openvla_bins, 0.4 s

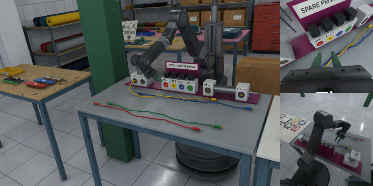R 126 -87 1587, 62 50 60, 53 29 -80, 32. Base. Camera 684, -11 -91 -40

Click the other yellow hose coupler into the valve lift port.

192 141 92 133 150 134 75 128 128 128
